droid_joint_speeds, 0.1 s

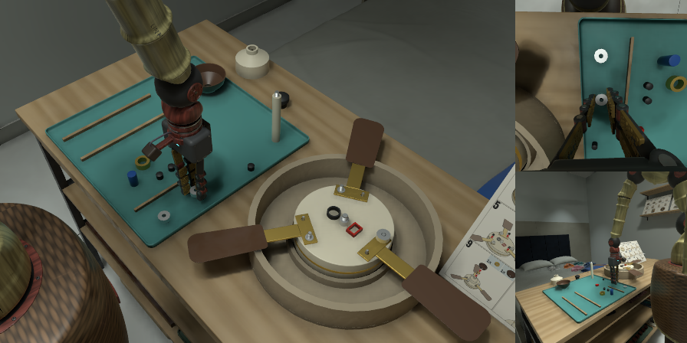R joints -14 13 47 103 0 17 6, 451 103 39, 0 0 -100, -13 99 0, 23. Torso joints 254. Base. Camera 135 -542 868, 40 54 -74, 79 -61 -1

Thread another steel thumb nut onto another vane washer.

[0.27, -0.16, -0.23, -0.01, 0.06, 0.41, -1.50, 1.00, 0.000, 0.000, 0.000, 0.00]
